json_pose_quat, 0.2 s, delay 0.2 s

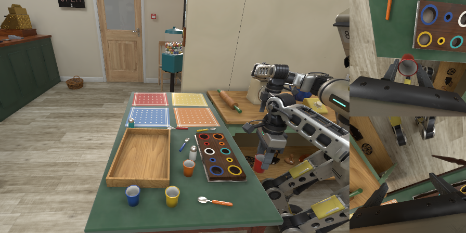R 326 -100 149, 0 0 -100, 0 100 0, 110. L 432 207 123, -1 0 -100, 1 -100 0, 45. Base. Camera 704 740 543, 6 -88 -46, -99 -9 4
{"right": {"position": [0.326, -0.100, 0.149], "rotation": [0.000, 0.000, -1.000, 0.000], "gripper": 0.110}, "left": {"position": [0.432, 0.207, 0.123], "rotation": [0.001, 1.000, 0.006, -0.003], "gripper": 0.045}, "base": [0.000, 0.000, 0.000]}

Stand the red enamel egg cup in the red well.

{"left": {"position": [0.430, 0.200, 0.127], "rotation": [0.001, 1.000, 0.002, -0.003], "gripper": 0.041}}
